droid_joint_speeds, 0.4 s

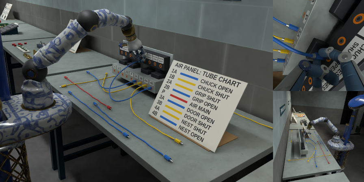R joints 36 45 64 82 -55 56 35, 681 19 193, 43 1 -90, 90 0 43, 19, tips 0 29 102, 13 1 144, -11 2 144. Torso joints 523. Base. Camera -276 -1269 609, 55 76 -36, 81 -58 2

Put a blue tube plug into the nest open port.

[-0.05, 0.04, -0.02, -0.08, 0.00, 0.03, -0.03, 0.89, 0.000, 0.000, 0.000, 0.000, 0.000, 0.000, 0.000, 0.000, 0.000, 0.000, 0.000, 0.000, 0.000]
